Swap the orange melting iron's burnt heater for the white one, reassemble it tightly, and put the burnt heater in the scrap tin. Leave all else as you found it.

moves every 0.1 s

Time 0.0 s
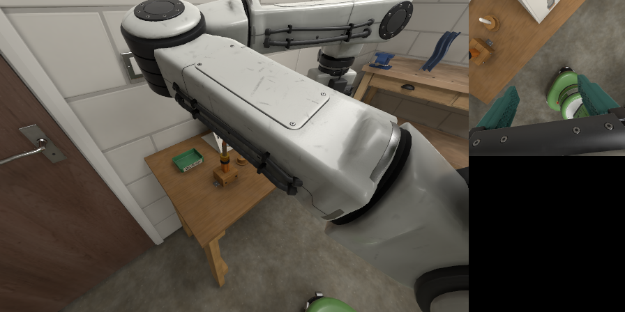C543 R557567362504600505599496510094e478516321 E440542

hold
B499499494
B497496480
B495493463
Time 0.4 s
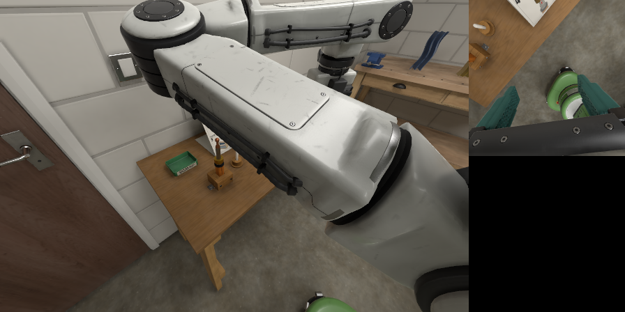C543 R557566362504600505599496510094e478516321 E440543

B493490451
B492489445
B492490445
B493491454
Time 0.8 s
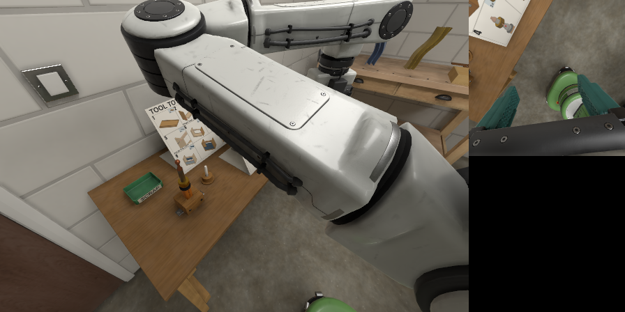C543 R557567362504600505599496510094e475516318 E440542

B495494469
B498497486
hold
hold
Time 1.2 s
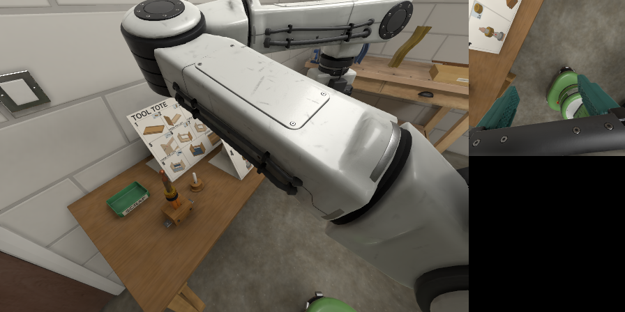C543 R557567362504600505599496510094e478516321 E440542

hold
hold
B500500500
E510502
E535508
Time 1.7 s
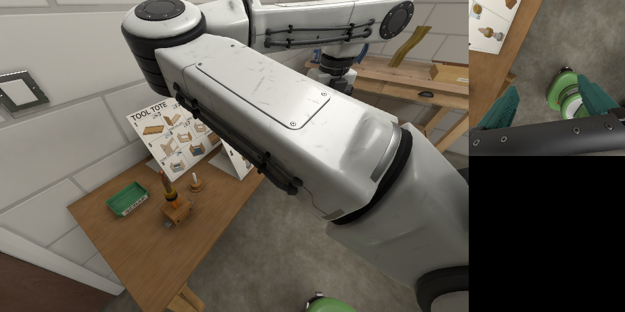C543 R558567362504600505600496509094e478516321 E441543

E568515
E596521
E607523
E599521
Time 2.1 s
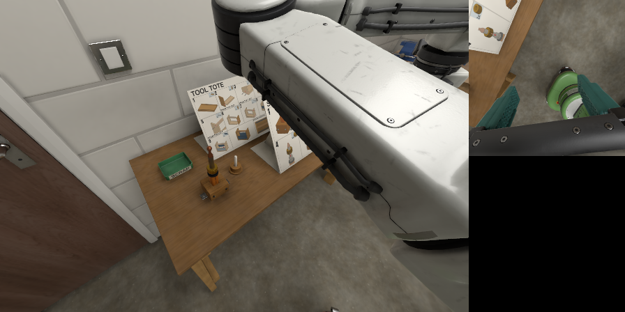C548 R599565333505600503596496474094e510515323 E461547

E572515
hold
hold
hold
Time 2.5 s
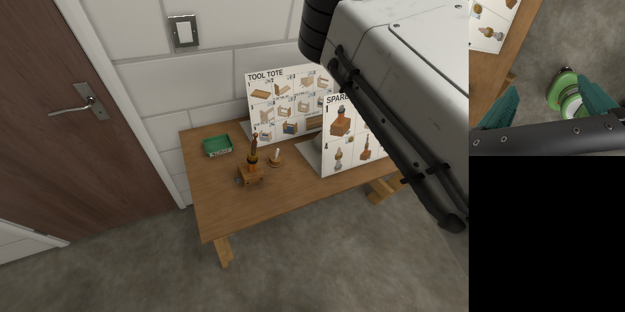C550 R620564307506600502587496451094e532514318 E475550

hold
hold
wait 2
R496497504501500500500
R490493510502501499500
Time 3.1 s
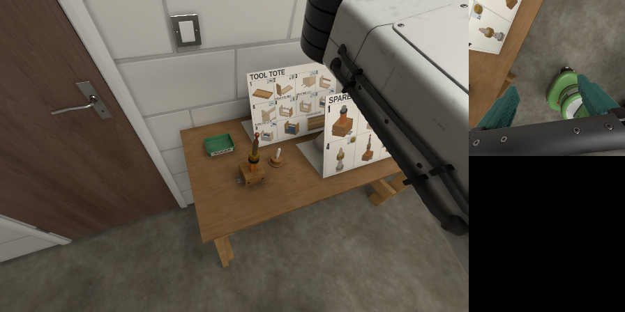C551 R620564306506600502587496451094e531514318 E475550

R480488518503502498500
R471484525504503498495
R462482531505504498500
R455482534506505497493
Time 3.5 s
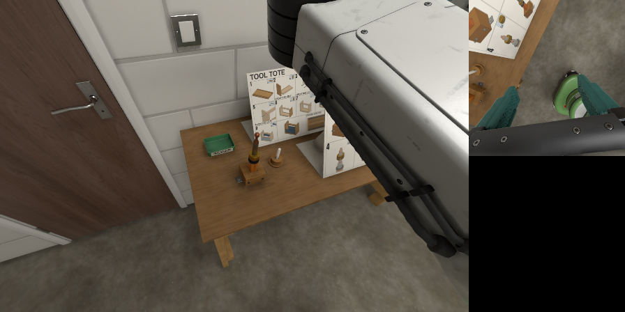C551 R608558317509599508584496447092e517513313 E475550

R450485533507505496500e451514476
R447489531507505496497
R445495528507504497500
R444499524507504496500
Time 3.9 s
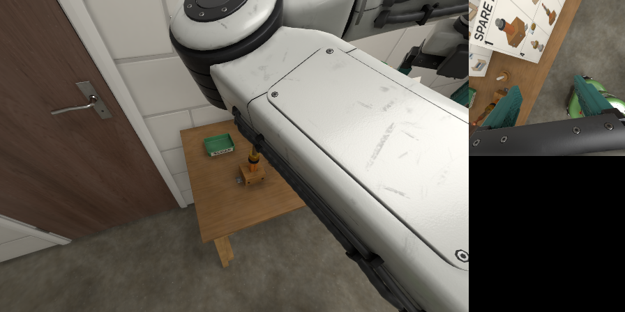C551 R585553331516597517580497440084e495521300 E475550

R443505520506505496500
R442510516506505496495
R442514512506504496500
R443518508506504496500
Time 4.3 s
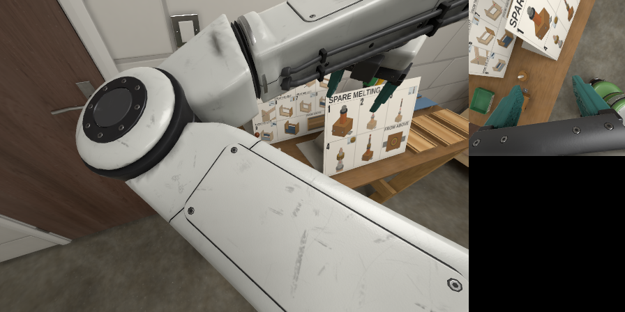C551 R560557338524594524575497434079e478535282 E475550

R444522504506504497500
R445525501506504497496e482543452
R446528498505504496500
R448531495505504496500
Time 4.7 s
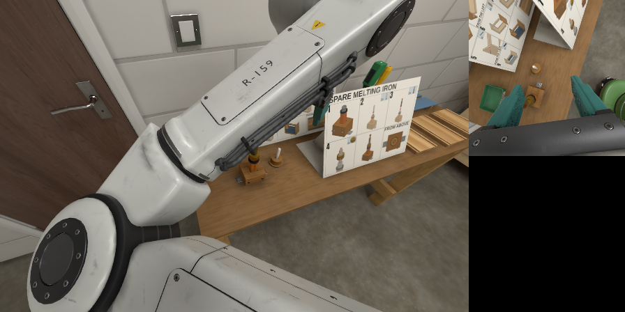C551 R535567339532590530571499430075e469553260 E475550

R450533492505503496500
R452535490504503497496
R455537489504503497500
R460537489504503497500
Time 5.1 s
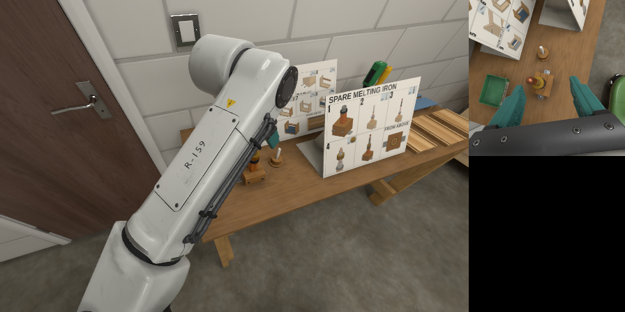C551 R514583335539585535567500426071e469569240 E475550

R471534492503503497500
R483530498
R496524503501501500500
R504517506
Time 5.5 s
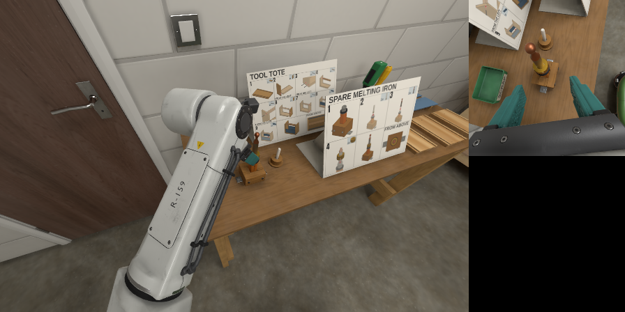C551 R506596333542583536565500424071e473578232 E475550

R506510506500500500500
R506506505
hold
R501500501
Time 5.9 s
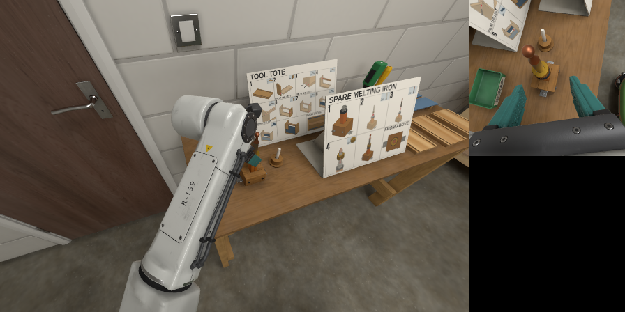C551 R508599335543583536565500424071e474580234 E475550

R500500500
hold
R500500500500500500496
R502503503499503501500
R504507506498507502489
R505513511497513504500
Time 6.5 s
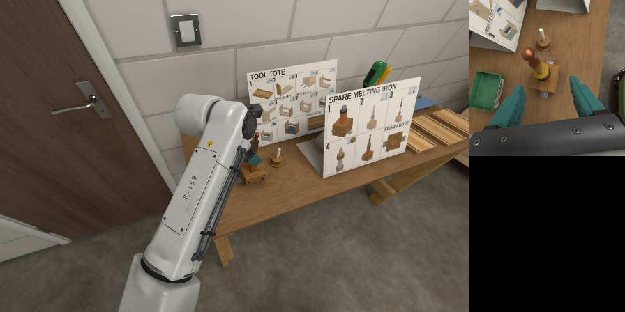C551 R509601337543584533561500421068e474579236 E475550

R507519515497518505484
R509521516497519506500
R509519514497518507495
R509515510498515506500
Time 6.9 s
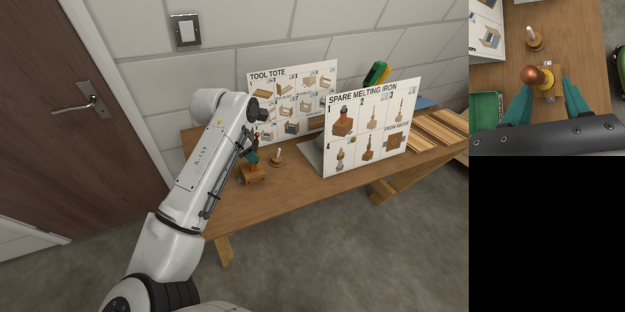C551 R512609343542589517537500407047e473574250 E475550

R508512506499510505500
R505507502499505503500
R503503501499503502473
Re502502502
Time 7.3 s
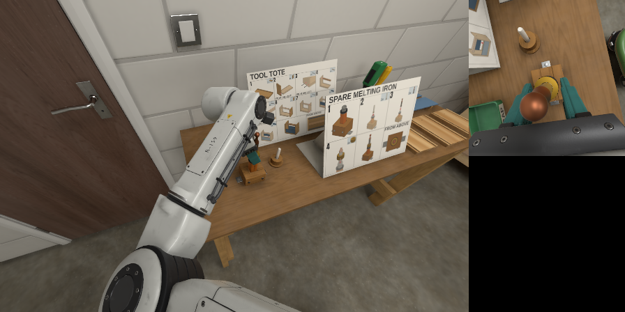C551 R515613345540591511528500404043e474573255 E475550

hold
hold
hold
R500500500501488500500
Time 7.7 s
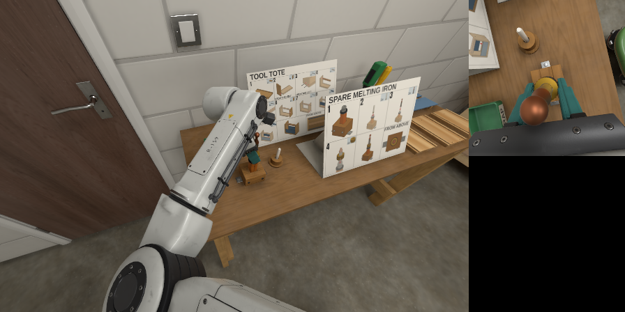C551 R515613345539592510527500404035e475573256 E475550

R500500501501474500500
R500500501500459500500e507523478
R500500500500449500500
R500500501501444500500e517532485
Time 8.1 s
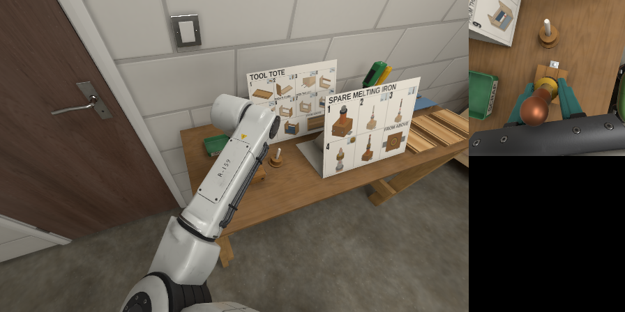C550 R515614345527592529574500433035e477582248 E475550

R500500501501444500500
R500500501501444500500
R500500501500443500500e528527518
R500500501500443500500
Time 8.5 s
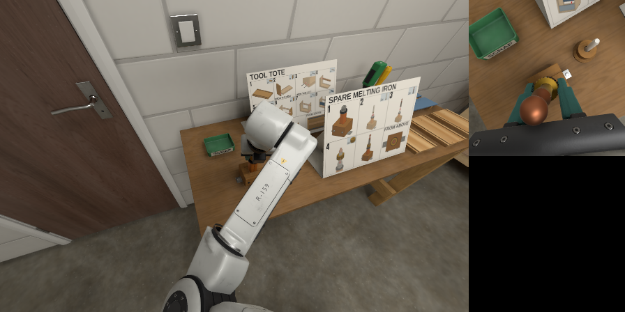C550 R515613345496592540599500511035e487594250 E475550

R500500501500445500500
R500500500500453501500
R500500501500462501500e502489527
R500500500500466500500e476462527
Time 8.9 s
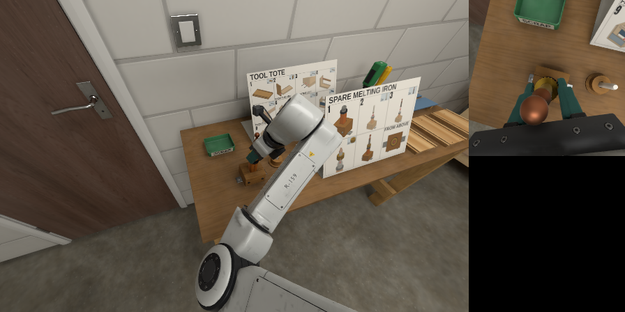C551 R515613345471591528568500573035e495597262 E475550

R500500500500465500500e467445530
R500500500500463501500e475442533
R500500500499462501500e486447534
R500500500499465500500e494458529
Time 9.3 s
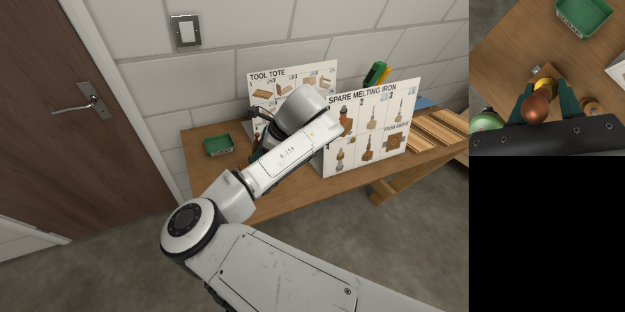C550 R515613345460591509520499598035e484574275 E475550

R501500500499471500512e499469523
R501500500499481500500e500479515
R501500500499492500500e499486508
R501500500499498500500
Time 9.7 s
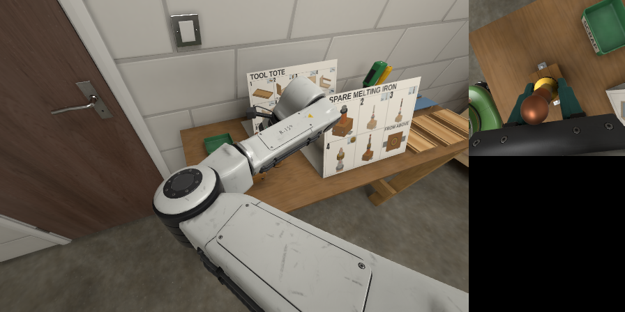C551 R515613345459591497490499600036e484564281 E475550

hold
R500499500
hold
hold
hold
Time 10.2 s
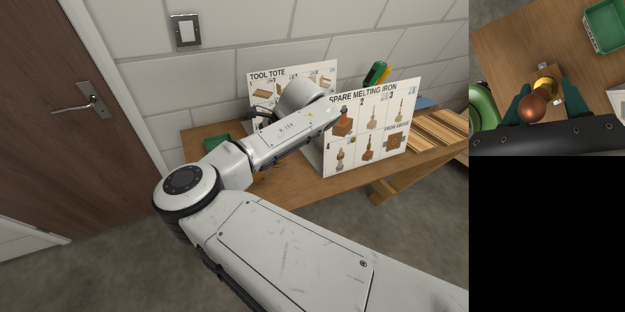C551 R515613345459591496490500599047e484564282 E475550

R500500500500513500500e490475499
R500500500500527500500e481455495
R499499499500539500500
R500500500500548499500
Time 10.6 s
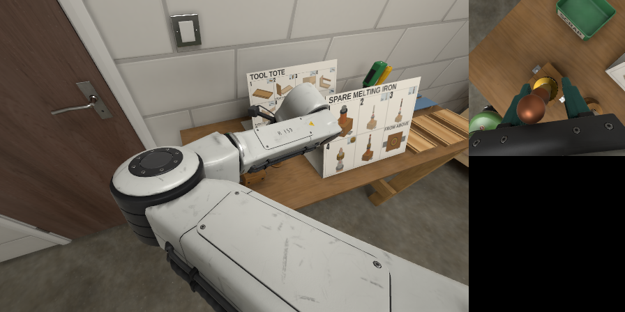C551 R515613345461591514534500594047e478551279 E475550

R500500500500553499500e477488464
R500499499500556500500
R500499500500553500500
R500499500500548499500e485498462
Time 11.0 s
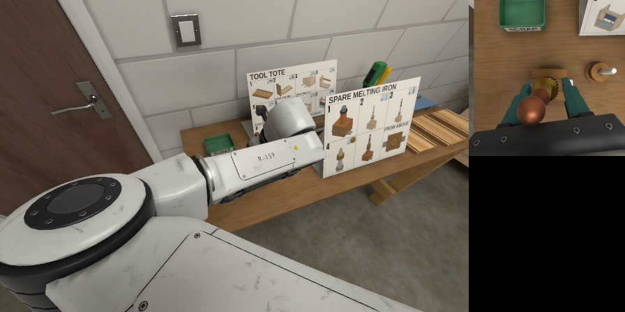C551 R515613345483592536591501541047e469545264 E475550

R500500500500545499500e488503464
R500500500501542499500e491501470
R500499500501540500500e494499478
R500499500500540500500e496500484
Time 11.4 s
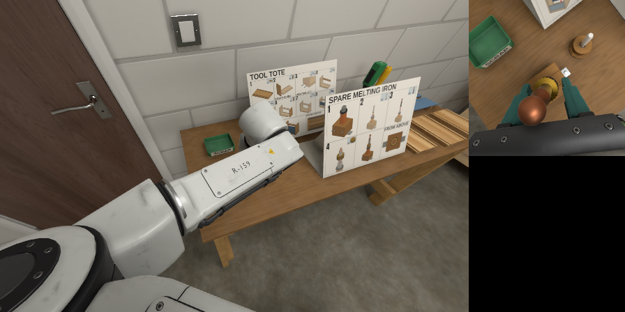C551 R515613345508591540598500480047e465545251 E475550

R500499500500539500500e499508490
R500500501500539500500e500507496
R500500500500540500500e500495504
R500499500500540500500e502494512
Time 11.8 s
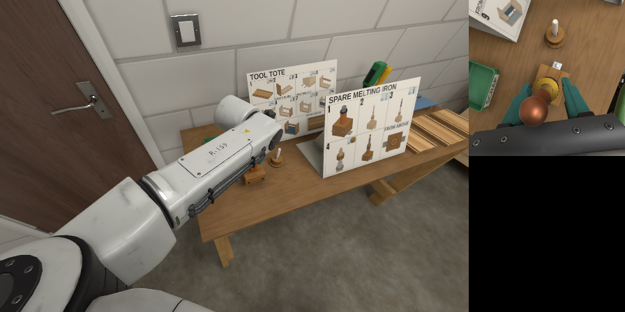C550 R515613345529591529570500429047e464546250 E475550

R500499500500541500500
R501500500500543500500
R500499500500546500500e509498530
R500499499500549500500
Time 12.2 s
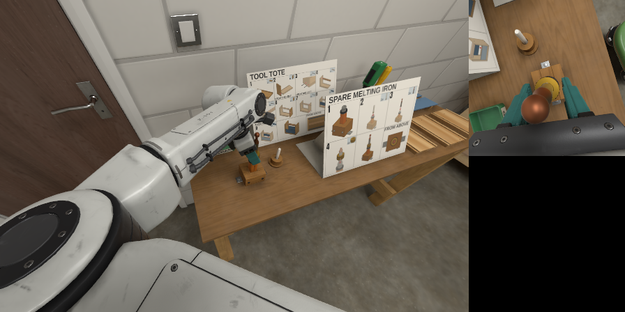C551 R515613345540591505512500401047e467544259 E475550

R501500499500553500500
R501500500500556501500
R500500500500558501500
R500499500500558501500
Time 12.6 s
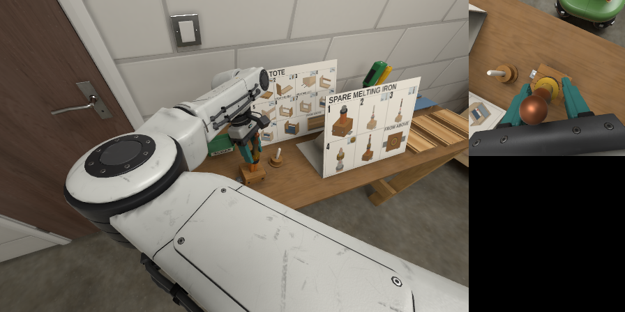C551 R515613345531591474434501425047e475543276 E475550

R500500500500558501500
R500500500500558501500
R499500499500558501500
R499500500500556501500
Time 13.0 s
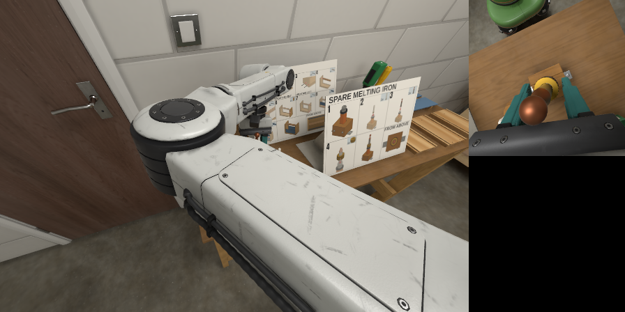C551 R515613345500592460400500501047e484541289 E475550

R500499500500545501500
R500500500500532500473
R500500500500517500500
Re502493503
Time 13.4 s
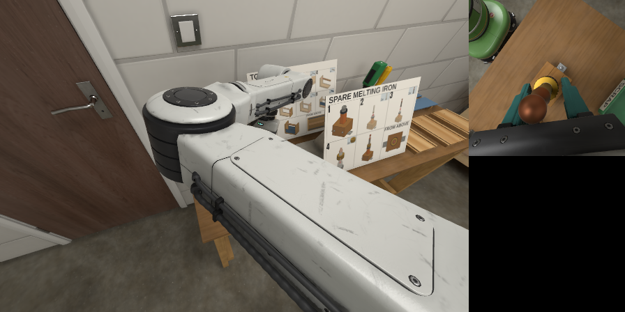C551 R515613345484591463409500541041e486539292 E475550

hold
R500500500500500500500
hold
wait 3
R500500500500487500500
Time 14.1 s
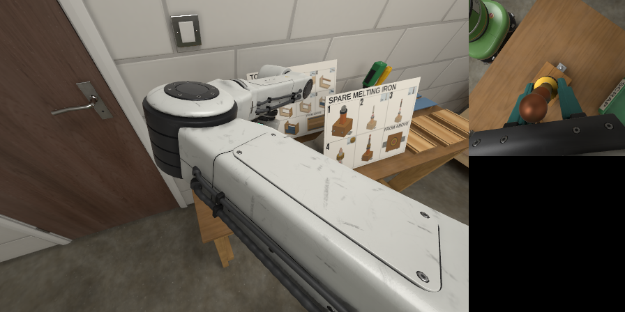C551 R515614345484591463409500541035e486538293 E475550

R500500500500473500500
R500500499500458500500
R500500499500448500500
R500500499500443500500
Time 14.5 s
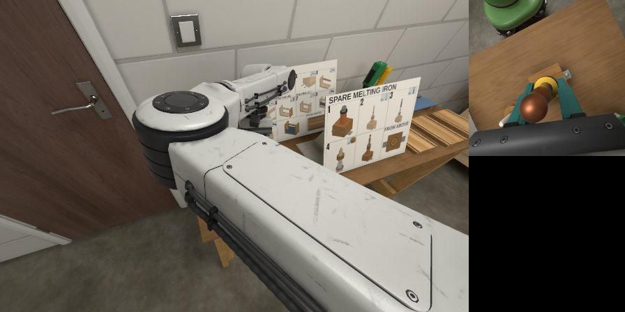C551 R515613345506591460401500484035e483540289 E475550

R500500499500442500500
R501500499500442500500
R501500500501443499500
R501500500501445499500
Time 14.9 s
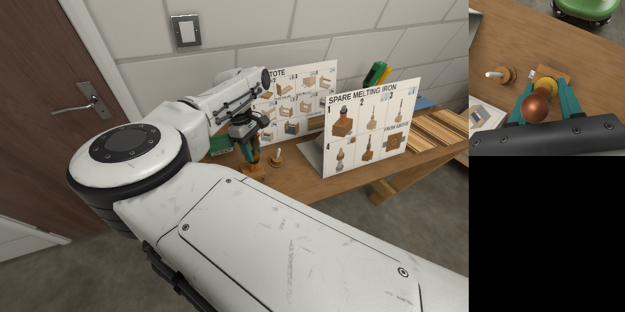C550 R515613345534592479448499414035e474542276 E475550

R501500500500447499500
R501500500500449499500e483509459
R501500500501450500500e486514459
R501500501501452500500
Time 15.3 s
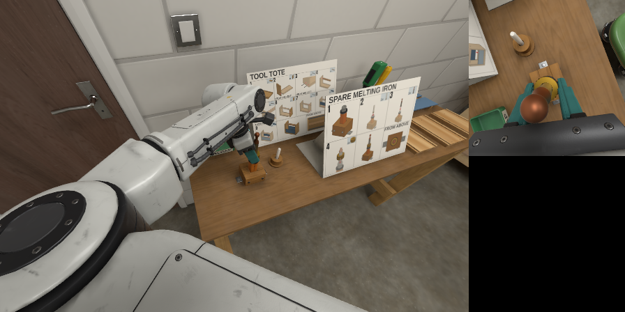C550 R515613345539592509523500403035e467544259 E475550

R501500501501455500500e493508472
R501500501501456500500e496517475
R501500501501456500500
R501500501501455500500e502525488
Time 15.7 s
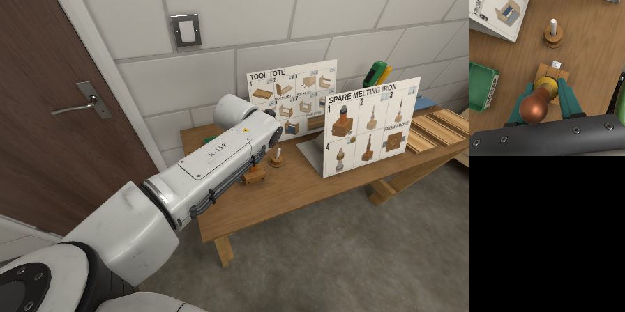C550 R515613345524592532579500439035e465549249 E475550

R501500501501455500500
R501500501500453500500
R501500501500451500500
R501500502500447500500
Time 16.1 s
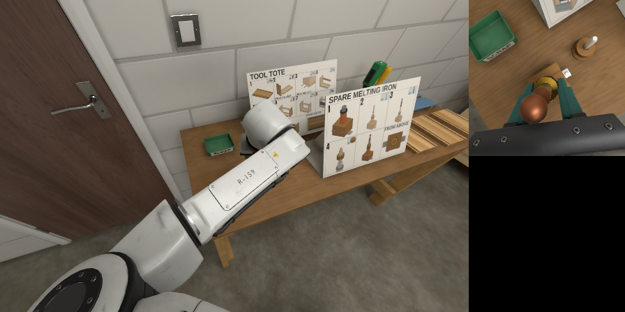C551 R515613345498592540600500505035e468561250 E475550

R500500501500444500500
R500500502501443500500
R500500501500443501500
R500500501500446501500
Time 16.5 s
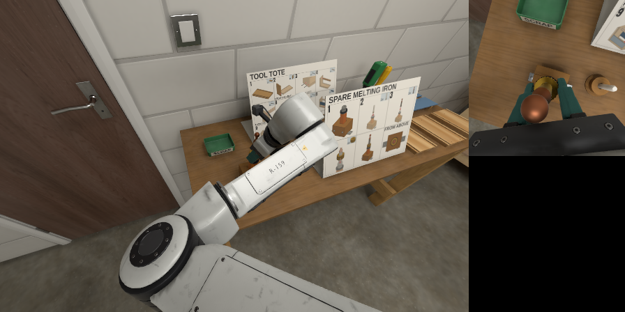C551 R515613345469592525562500578035e479573266 E475550

R500500501500451501500e521503535
R500500501500457501500e508478532
R500500500500464501500e502470527
R500500500499474500512e501475519
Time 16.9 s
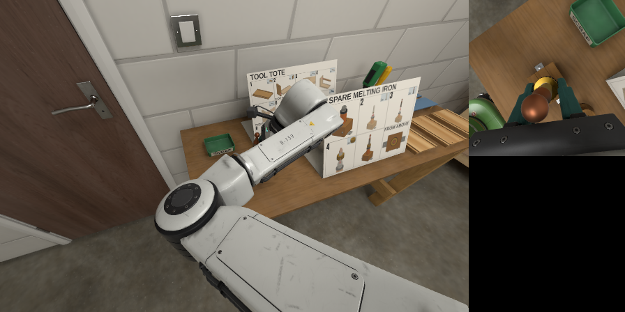C550 R515613345460591501501499600035e484568279 E475550

R500500500499487500500e499483510
hold
hold
hold
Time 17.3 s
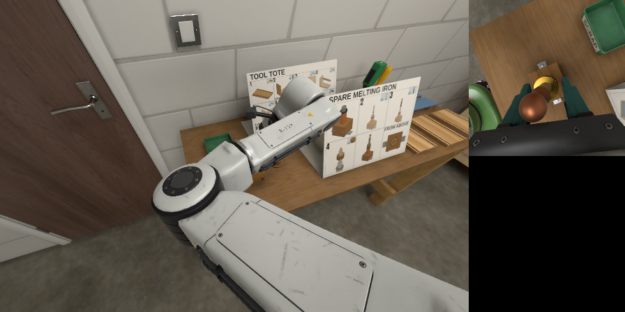C551 R515613345460592496490500599047e484564282 E475550

hold
hold
hold
R500499500500512500500e490476499
R499499500500526500500e482456496
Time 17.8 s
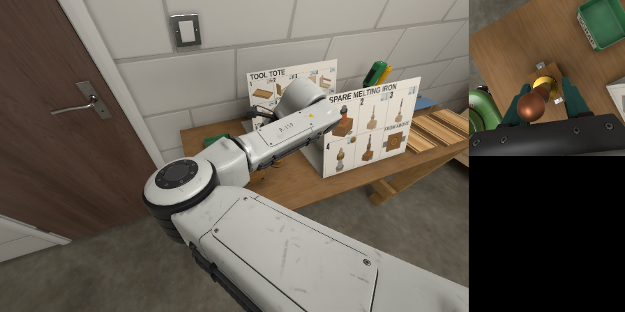C551 R515613345459591501503500600047e482560281 E475550

R498499500500539500500e478460485
R500500500500548500500
R500499499500554500500e477488464
R500499499500556500500
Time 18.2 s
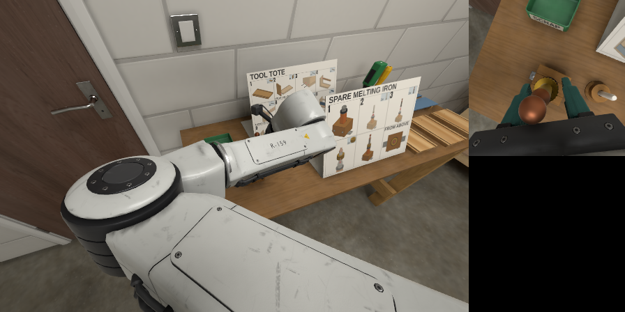C551 R515613345470591527569501573047e473548272 E475550

R500500500500553499500
R500499500500548499500e485497462
R500499500500545499500e488503464
R500500500501542499500e492503471
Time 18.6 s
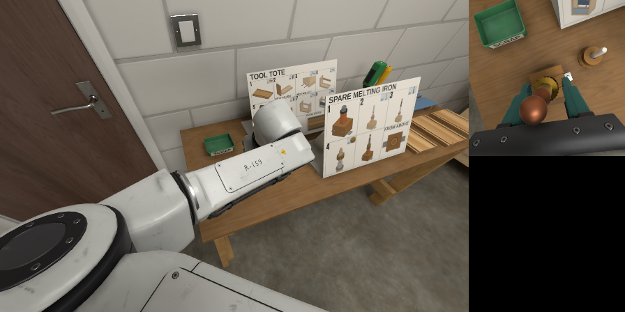C551 R515613345496592540600500510047e466545256 E475550

R500499501501541500500e494500478
R500499500500540500500e496500484
R500499500500539500500e499507490
R500500500500539500500e500506496
